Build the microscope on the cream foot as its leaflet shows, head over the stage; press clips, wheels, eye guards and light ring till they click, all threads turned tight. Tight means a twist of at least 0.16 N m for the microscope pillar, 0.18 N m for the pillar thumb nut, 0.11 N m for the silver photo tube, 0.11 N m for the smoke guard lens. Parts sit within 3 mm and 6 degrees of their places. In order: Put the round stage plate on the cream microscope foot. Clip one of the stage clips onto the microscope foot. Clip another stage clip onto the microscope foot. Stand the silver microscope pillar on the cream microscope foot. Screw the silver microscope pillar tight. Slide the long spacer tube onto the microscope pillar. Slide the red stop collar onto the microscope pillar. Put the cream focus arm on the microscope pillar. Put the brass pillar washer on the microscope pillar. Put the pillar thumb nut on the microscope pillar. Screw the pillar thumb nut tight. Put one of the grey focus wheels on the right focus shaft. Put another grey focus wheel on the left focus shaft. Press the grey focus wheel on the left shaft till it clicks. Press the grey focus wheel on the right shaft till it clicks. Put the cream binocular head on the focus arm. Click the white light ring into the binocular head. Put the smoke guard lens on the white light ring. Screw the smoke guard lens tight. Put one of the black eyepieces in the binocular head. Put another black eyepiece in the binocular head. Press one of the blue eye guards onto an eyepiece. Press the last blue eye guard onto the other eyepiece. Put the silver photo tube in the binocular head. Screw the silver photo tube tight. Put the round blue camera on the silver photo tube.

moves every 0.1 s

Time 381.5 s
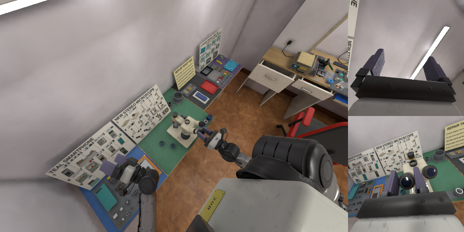C563 R537661308428516567569512572035e628626225 L433629264410484540500407463094e475662168

R496504503
R496505503
R497504502
R498502502
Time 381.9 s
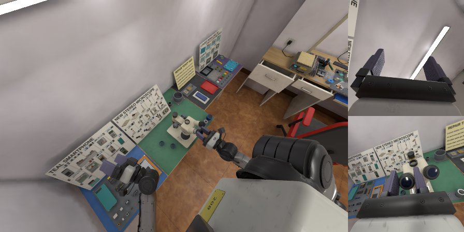C563 R536662309427516567569512572035e626628226 L433629264410484540500407463094e475662168

R499501501
hold
hold
hold
R498502501
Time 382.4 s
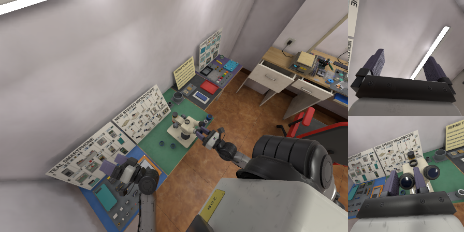C563 R535663309427516567569512572035e626629227 L433629264410484540500407463094e475662168

R496504503
R494506504
R494507505
R495506504
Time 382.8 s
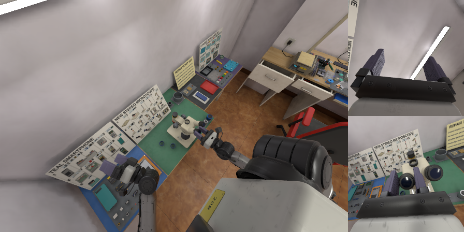C563 R533665311428516567569512572035e624631228 L433629264410484540500407463094e475662168

R497504503
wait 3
R500500500500500500511
hold
hold
